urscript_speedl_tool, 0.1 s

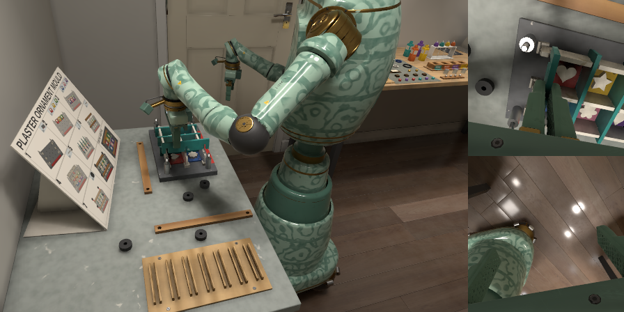R 39 688 1490, 0 100 0, 13 0 99, 110. L -125 575 862, 1 100 -1, -31 1 95, 5. Base. Camera 679, 5 58 82, 100 -8 0

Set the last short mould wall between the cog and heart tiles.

speedl(in_tool([0.000, 0.000, 0.000, 0.00, 0.00, 0.00]), a=5) # right
rq_move(0) # right
speedl(in_tool([0.002, -0.002, 0.023, -0.02, 0.00, 0.03]), a=5) # left
rq_move(255) # left
set_base([0.000, 0.000, 0.00])
